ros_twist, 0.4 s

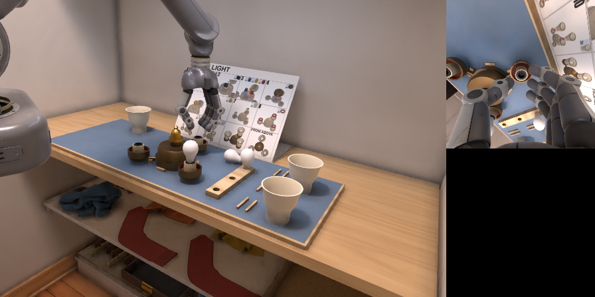R 629 194 116, 0 0 -100, 99 -17 0, 26, tips 0 -25 176, 30 24 178, 0 24 178, -30 24 178. Base. Camera 77 -646 440, 57 73 -38, 80 -60 6

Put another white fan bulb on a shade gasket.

twist: {linear: {x: 0.002, y: 0.004, z: 0.000}, angular: {x: 0.00, y: 0.01, z: -2.02}}
gripper: {position: 0.026}
thumb: {thumb_x: 0.000, thumb_y: 0.000, thumb_z: 0.000}
index: {index_x: 0.000, index_y: 0.000, index_z: 0.000}
middle: {middle_x: 0.000, middle_y: 0.000, middle_z: 0.000}
ring: {ring_x: 0.000, ring_y: 0.000, ring_z: 0.000}
cmd_vel: {linear: {x: 0.000, y: 0.000}, angular: {z: 0.000}}
